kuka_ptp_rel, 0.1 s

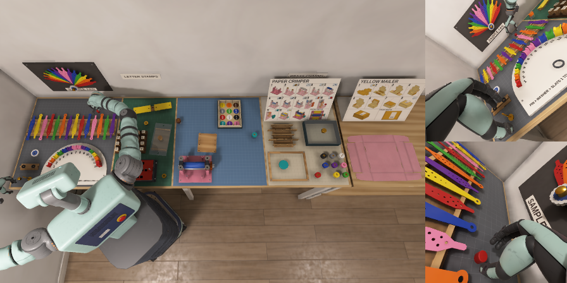R joints 75 53 -74 55 101 -45 12, 692 -309 40, -1 0 -100, 96 28 -1, 34, tips 13 16 104, 20 62 106, 5 62 105. L joints 82 93 -71 117 112 -54 17, 489 268 199, 0 1 -100, -77 64 0, 38, tips 13 -14 104, 20 -64 105, 5 -64 105. Torso joints 218. Base. Camera -405 -305 1420, 26 -26 -93, -71 -71 0

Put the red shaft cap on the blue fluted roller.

R: PTP_REL {A1 -0.57, A2 -0.73, A3 0.22, A4 -1.02, A5 -0.04, A6 0.58, A7 -0.89}
L: GRIP(37.6)
